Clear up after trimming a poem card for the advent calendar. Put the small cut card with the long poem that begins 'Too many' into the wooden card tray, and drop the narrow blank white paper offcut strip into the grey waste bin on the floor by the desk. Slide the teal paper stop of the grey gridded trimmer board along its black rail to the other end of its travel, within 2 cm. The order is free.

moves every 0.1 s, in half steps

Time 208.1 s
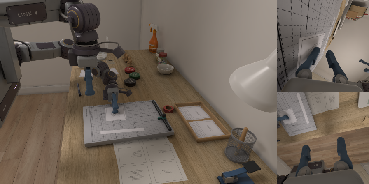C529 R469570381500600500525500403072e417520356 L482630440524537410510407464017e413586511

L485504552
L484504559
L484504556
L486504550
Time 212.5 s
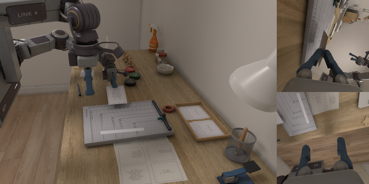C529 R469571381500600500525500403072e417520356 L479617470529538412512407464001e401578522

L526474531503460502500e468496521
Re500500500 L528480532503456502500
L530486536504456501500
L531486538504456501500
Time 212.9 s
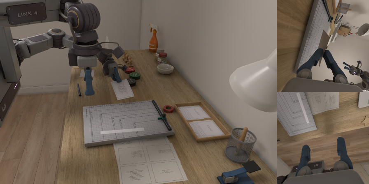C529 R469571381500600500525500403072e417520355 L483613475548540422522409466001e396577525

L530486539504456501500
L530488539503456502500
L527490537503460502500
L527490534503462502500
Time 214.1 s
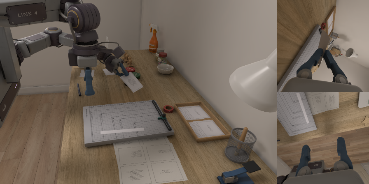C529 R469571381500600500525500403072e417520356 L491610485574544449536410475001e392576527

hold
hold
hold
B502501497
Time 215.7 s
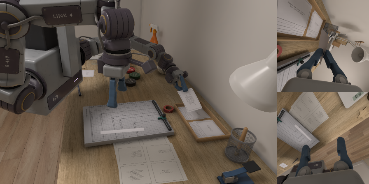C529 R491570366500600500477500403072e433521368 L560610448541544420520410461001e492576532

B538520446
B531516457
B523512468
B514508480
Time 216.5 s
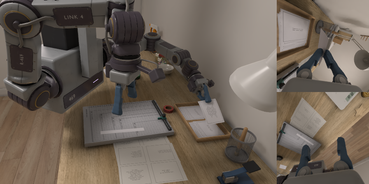C529 R496571360500600500462500407072e439520371 L576610430529544415514410458001e521576523

hold
hold
hold
hold
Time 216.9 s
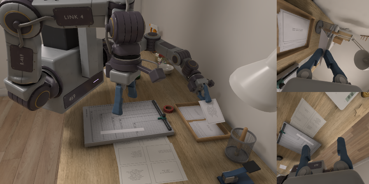C529 R496571360500600500462500407072e439520371 L576610430529544415514410459001e521576523

hold
hold
hold
hold
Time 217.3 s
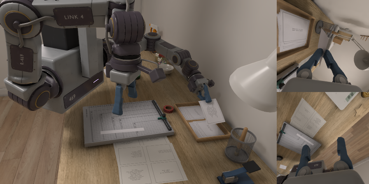C529 R496571360500600500462500407072e439520371 L576610430529544415514410459001e522576523

hold
hold
hold
hold
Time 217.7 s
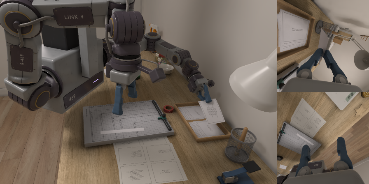C529 R496571360500600500462500407072e439520371 L576610430529544415514410459001e522576523

hold
hold
L501512498503502500500
L501528498506502502500
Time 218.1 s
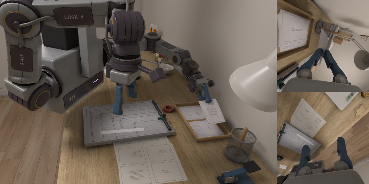C529 R496571360500600500462500407072e439520371 L577610430529544415514410458001e522576523

L504552498510504503500
L504570498515506504500
L505576504515506504500
L501570508510506503500
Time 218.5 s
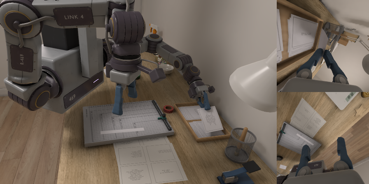C529 R496571360500600500462500407072e439520371 L577620430525550417514414452001e524577520

L496562518
L494554523
L493546525503500500500
L494536521504500501519
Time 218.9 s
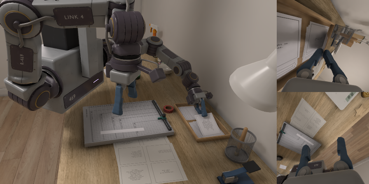C529 R496571360500600500462500407072e439520371 L577630433523553418514415449001e523580520

L496524512515500504500
L499514504527500508500
L501506498537500511500
L502504497544500512500
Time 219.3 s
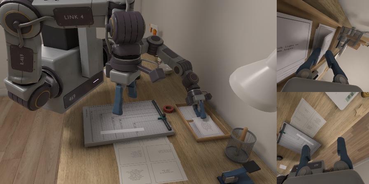C529 R496571360500600500462500407072e439520371 L576633435521563425517422439016e525578517

L501504498548500513500
L500504500550500514500
L500504500550498514500
L500504500550498514500
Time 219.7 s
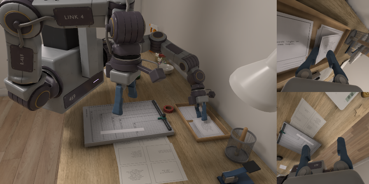C529 R496571360500600500462500407072e439520371 L576635435515582445523443421020e527570505

L499504502551498513500
L500504503551500513518
L500504503550500514500
L499504502550500514500
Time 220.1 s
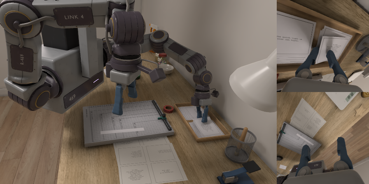C529 R496571360500600500462500407072e439520371 L576636435508595471526470408022e527565486

L498506503550498514500
L496504505548500513500
L496498505535500507500
L496494505
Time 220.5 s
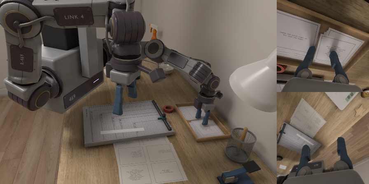C529 R496571360500600500462500407072e439520371 L576637437500600497528497404038e522570464

L495496506e494508485
L498500506
hold
hold
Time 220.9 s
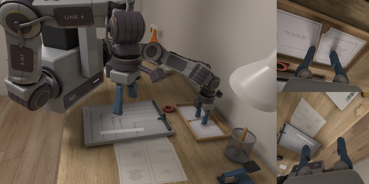C529 R496571360500600500462500407072e439521371 L575636437500600500528500404038e522571462

hold
hold
L496484499500502500500
L488466498500506500500
L474440497500510500500
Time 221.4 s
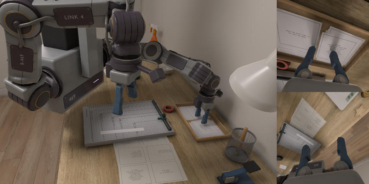C529 R496571360500600500462500407072e439521371 L575634437500600500527500404038e521569462

L456426498500516500500
L426438497502524501500e495406570
L397460495502534501500
L375482493499540502500
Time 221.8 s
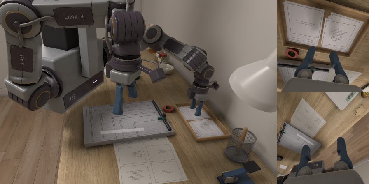C529 R496570360500600500462500407072e439521371 L564624437500600501515501401038e521555472

L367492491499542502500
L371498492499540502500
L381500492499536502500
L404502495499528502500
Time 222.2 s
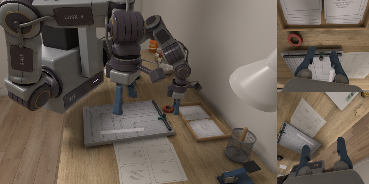C529 R496571360500600500462500407072e439520371 L543624435501600500492500400038e520548484

L431502496500520503500
L460502499500512503500
hold
hold
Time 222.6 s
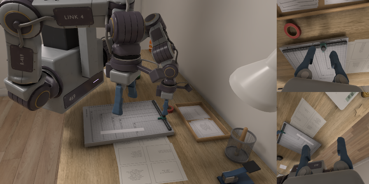C529 R496571360500600500462500407072e439520371 L534624435500600500483500401038e520547486

L497500500
hold
hold
L500514500500500500494
L500528500
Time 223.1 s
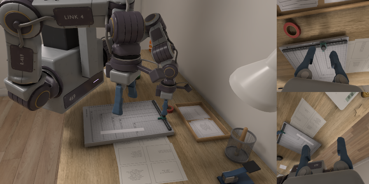C529 R496571360500600500462500407072e439520371 L534624435500600500483500402038e520547486

L500538500
L498538499
L498526499
hold
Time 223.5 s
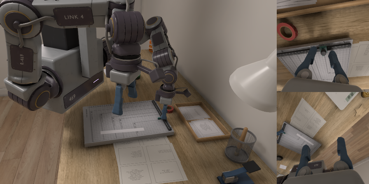C529 R496571360500600500462500407072e439520371 L534630435500600500483500402032e522550485

L500504500
L500502500500500500477
hold
L500500500
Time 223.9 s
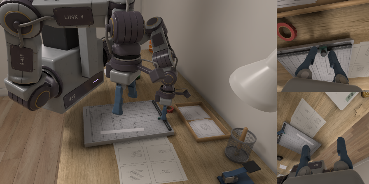C529 R496571360500600500462500407072e439520371 L534631435500600500483500402026e522551485

hold
hold
hold
hold
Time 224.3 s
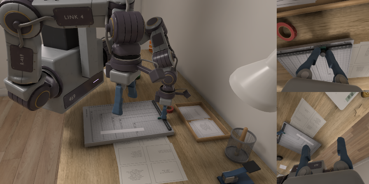C529 R496571360500600500462500407072e439520371 L534631435500600500483500402013e522551485

L502498501500500500496
L502500501500500500504
L499502507
L498504516
L491504537
